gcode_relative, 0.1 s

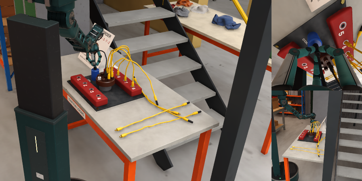R 584 118 981, -2 -22 -97, -2 -97 22, 14, tips 0 -14 151, 13 8 151, -14 8 151. Base. Camera -1162 -924 1952, 80 34 -50, 42 -91 6

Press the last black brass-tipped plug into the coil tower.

G91 G1 X0.2 Y2.2 Z3.3 A0.0 B0.0 C0.0 S16.6
M100 (thumb) 0.0 -1.5 -0.5
M100 (index) 1.7 1.2 -0.6
M100 (middle) -1.1 0.4 -0.4
